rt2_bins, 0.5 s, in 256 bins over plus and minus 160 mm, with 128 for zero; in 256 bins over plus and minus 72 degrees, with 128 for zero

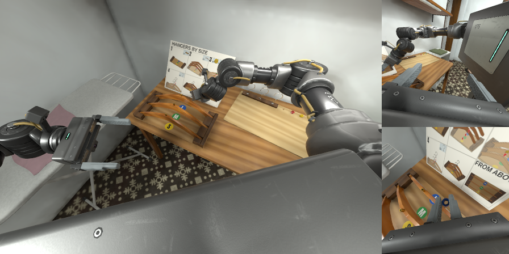R 623 -160 155, 68 17 -71, 23 -97 -1, 18. L 299 131 347, -20 -97 -12, -98 21 -6, 110. Base. Camera 118 -15 645, 52 -12 -84, -22 -97 0

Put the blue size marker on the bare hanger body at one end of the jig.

0 139 176 137 127 128 139 255 128 128 128 128 128 128 0 128 128 128
